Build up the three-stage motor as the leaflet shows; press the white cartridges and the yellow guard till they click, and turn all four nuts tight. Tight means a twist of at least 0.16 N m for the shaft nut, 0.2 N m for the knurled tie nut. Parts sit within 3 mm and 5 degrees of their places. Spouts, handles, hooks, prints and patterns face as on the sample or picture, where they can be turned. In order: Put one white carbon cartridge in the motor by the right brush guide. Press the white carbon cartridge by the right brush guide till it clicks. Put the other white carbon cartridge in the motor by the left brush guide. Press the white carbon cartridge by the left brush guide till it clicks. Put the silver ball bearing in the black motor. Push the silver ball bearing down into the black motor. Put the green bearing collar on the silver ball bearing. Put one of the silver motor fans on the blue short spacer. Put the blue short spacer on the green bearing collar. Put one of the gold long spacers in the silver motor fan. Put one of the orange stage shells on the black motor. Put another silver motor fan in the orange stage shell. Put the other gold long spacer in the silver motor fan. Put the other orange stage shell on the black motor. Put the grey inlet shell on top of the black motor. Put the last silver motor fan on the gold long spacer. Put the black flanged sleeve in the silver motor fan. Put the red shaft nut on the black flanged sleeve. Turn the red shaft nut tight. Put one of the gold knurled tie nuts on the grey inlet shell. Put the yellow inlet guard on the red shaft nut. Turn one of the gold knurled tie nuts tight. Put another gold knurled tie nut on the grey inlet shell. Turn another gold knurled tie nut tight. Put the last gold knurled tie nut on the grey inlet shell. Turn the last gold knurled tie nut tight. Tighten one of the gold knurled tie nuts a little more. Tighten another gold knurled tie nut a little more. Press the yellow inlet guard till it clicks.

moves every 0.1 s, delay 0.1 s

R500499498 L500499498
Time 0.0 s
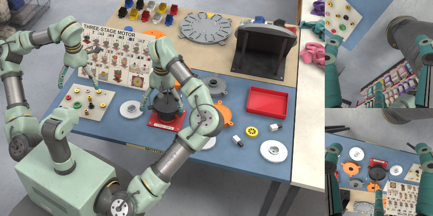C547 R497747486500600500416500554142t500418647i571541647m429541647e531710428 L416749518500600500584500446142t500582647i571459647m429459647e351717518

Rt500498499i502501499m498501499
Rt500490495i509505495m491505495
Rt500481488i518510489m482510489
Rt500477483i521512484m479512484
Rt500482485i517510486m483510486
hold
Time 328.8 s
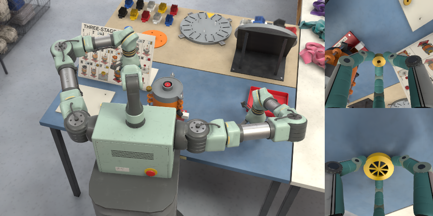C547 R606850532500600500600500507052t500465646i529518645m471518645e619764467 L462797572500600500407500538020t500518646i515491646m484491645e395743553

L555470467500499500500
L556475466
L558483465
L559489464500499499500
L560494463
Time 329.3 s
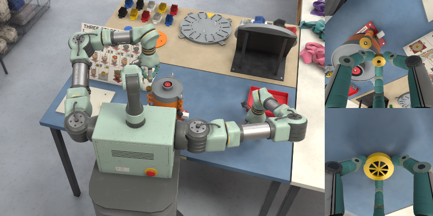C547 R606850532500600500600500507052t500465646i529518645m471518645e619764467 L485785559500600500407499537020t500518646i515491646m484491645e415735554

L560496463500498499500
L559497463
L556498465
Rt501516495m523490490 L545501471500499500500
L531503479
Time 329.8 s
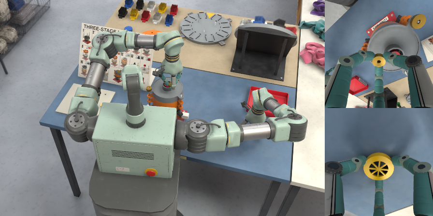C547 R606850532500600500600500507052t500465646i529518645m471518645e619764467 L510783545500600500406500535020t500518646i515491646m484491645e440734552

L516503488
L506502495
L501500498500500499500
hold
hold
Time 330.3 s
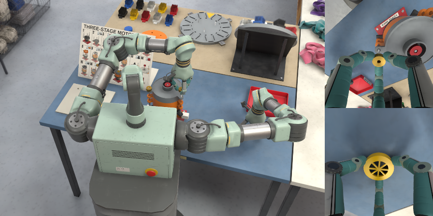C547 R606850532500600500600500507052t500465646i529518645m471518645e619764467 L518785540500600500406500534020t500518646i515491646m484491645e449735549

hold
L498505499500481500500
L498511499500464500500
L498515499500460500500
L498514499500470500500
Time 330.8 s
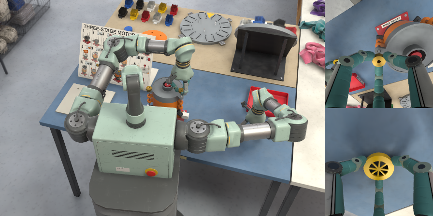C547 R606850532500600500600500507052t500465646i529518645m471518645e619764467 L518787540500600500401500513020t500518646i515491646m484491645e449737550

L499513499500484500500
L499512499
L499509499
hold
hold
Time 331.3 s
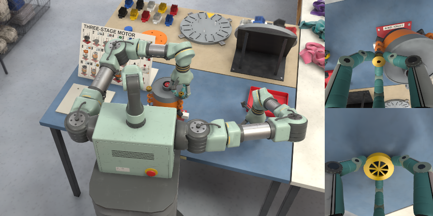C547 R606850532500600500600500507052t500465646i529518645m471518645e619764467 L518792540500600500400500493020t500518646i515491646m484491645e450742551

L498499498
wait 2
L498499499500523500500t500482490i477513485m522514485
L498499499500546500500t500481490i476514484m524515484
L498499499500566500500t500481489i476515483
L498498499500573500500m525514483
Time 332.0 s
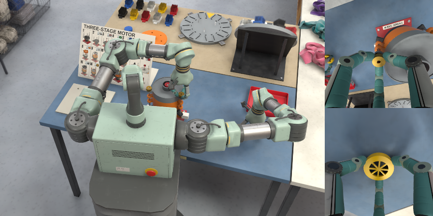C547 R606850532500600500600500507052t500465646i529518645m471518645e619764467 L518793540500600500401500511019t500517645i515491646m484492645e449741551

L498499499500574500500
L499498499500575500500
L499498499500575500500
L499498499500575500500
Rt501516494i474487489m523489490 L498498499500575500500e501493497
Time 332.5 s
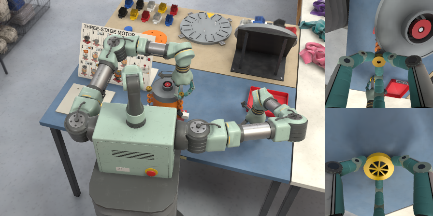C547 R606850532500600500600500507052t500465646i529518645m471518645e619764467 L518793540500600500458500591019t500517645i515491645m484492645e449735550

L498498498500575500500
L498498498500575500500
Rt501517495i472486488m524488490 L498498498500575500500
Rt501518494i472486487m524488489 L498498498500575500500
Rt501518494m525488489 L498498498500575500500
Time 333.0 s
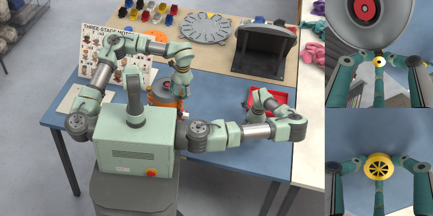C547 R606850532500600500600500507052t500465645i529518645m471518645e619765467 L518793540500600500557500582019t500518645i515491645m484492645e448732548

Rt501518494i472485487 L498498498500575500500
Rt501518494 L498498498500575500500
L498498499500575500500
L498498498500575500500
L498498498500575500500
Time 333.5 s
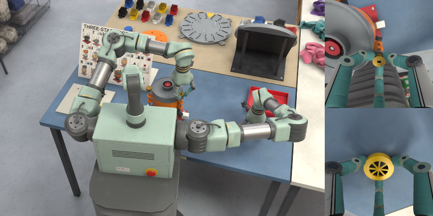C547 R607850532500600500600500507052t500465645i529518645m471517645e619765467 L518793540500600500600500492019t500518645i515492645m485492645e448728547

L498498498500574500500e503499499
L498498498500575500500
L498498498500575500500
L498498498500575500500
L498498498500575500500
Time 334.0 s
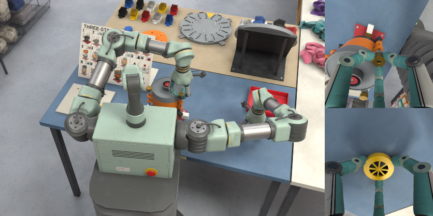C547 R606850532500600500600500507052t500465645i529518645m471517645e619764467 L518793540500600500544500410019t500518645i515492645m485492645e448727546

L498498498500575501500
L498498499500575501500
L498498499500575501500
L498498499500571500500
L498498499500552500500
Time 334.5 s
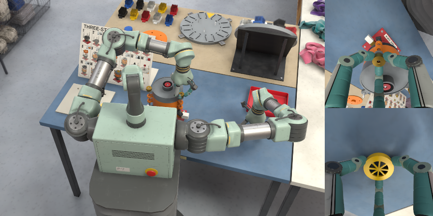C547 R607850532500600500600500507052t500465645i529518645m471517645e619764467 L518793540500600500445500417019t500517645i515491645m485491645e449725545

hold
hold
hold
hold
hold
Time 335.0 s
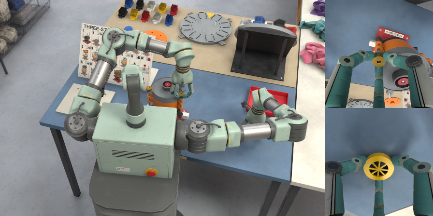C547 R607850532500600500600500507052t500465645i529518645m471517645e619764467 L518793540500600500414500450019t500517645i515491645m485492645e449724545

L498498499500498500500t500490495i487508493m513507493
L498498499500493500500t500500499i499500500m501500500
L498498499500473500500t500502500i501499500m499499500
L498498498500452500500t500503500i502499500m498499500
L498499499500435499500t500503500i502498499m497499499e501507503
L499499499500428499500t500503500
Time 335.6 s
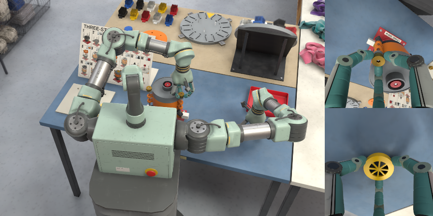C547 R606850532500600500600500507052t500465645i529518645m471517645e619764467 L518793540500600500434500425025t500520645i518490646m483489645e449724545

L499499499501425499500i501498500m497500500
L499498499500425500500i502499500
L499499498500425500500t500502501i503499501m498499501
L499499498500425500500t500503501i503499501m498498501
L499499499500425500500i502499501m498498501
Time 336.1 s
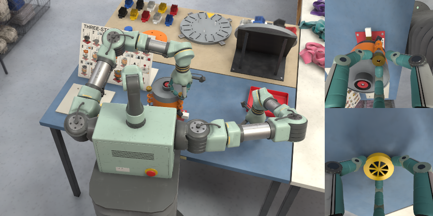C547 R606850532500600500600500507052t500465645i529518645m471517645e619764467 L518793540500600500530500405031t500523646i521488646m480489645e448726546

L498499499500425500500e502508503
L498499499500424500500
L498499499500424500500
L499498499501425500500
L499499499501425500500
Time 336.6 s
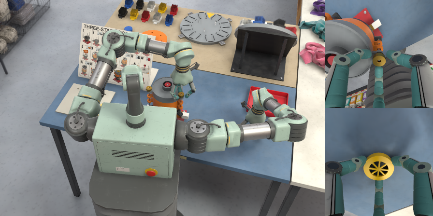C547 R606850532500600500600500507052t500465645i529518645m471517645e619764467 L518793540500600500598500479035t500525646i522488647m478487646e448728547

L499499498501425500500
L499499499500425499500e502511504
L499498498500425499500
L498498499500425500500
L498499499500424500500
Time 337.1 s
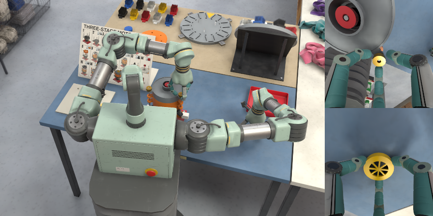C547 R606850532500600500600500507052t500465645i529518645m471517645e619764467 L518793540500600500559500580035t500525646i522488647m478487646e448731548

L499499499500424500500
L499499499500424500500
L499499499500425500500e503513503
L499499499500425500500
L499499499500425500500
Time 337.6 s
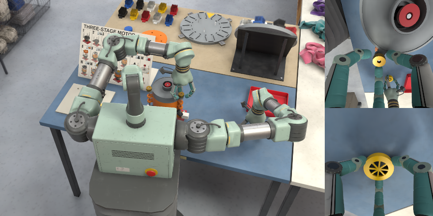C547 R606850532500600500600500507052t500465645i529518645m471517645e619764467 L518793540500600500469500595035t500525646i522488647m478487646e448734549

L499498499500425500500
L498499498500425500500
L498499499501425500500
Rt501518494i473484487m525490489 L498499499501429500500e504516503
L499499499500448500500
